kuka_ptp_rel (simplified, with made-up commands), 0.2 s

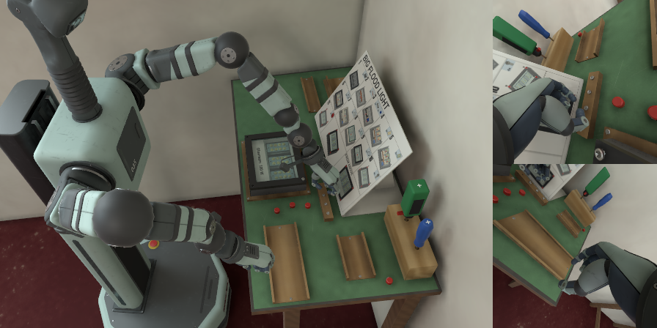R joints 139 27 15 133 19 29 -19, 445 -201 891, 0 1 -100, 99 12 0, 23, tips 12 14 104, 13 64 105, 5 37 62, -9 34 55. L joints 110 5 18 79 -1 0 -33, 615 84 819, 0 -1 -100, -87 50 0, 9, tips 15 -24 91, 15 -55 92, 5 -37 62, -8 -34 55. Torso joints 711. Base. Camera 536 -674 1869, -12 63 -77, 99 9 -8

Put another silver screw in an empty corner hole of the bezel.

R: GRIP(23.5)
L: PTP_REL {A1 -0.78, A2 -0.15, A3 -0.08, A4 -0.67, A5 -0.17, A6 0.10, A7 -0.07}
L: GRIP(9.1)
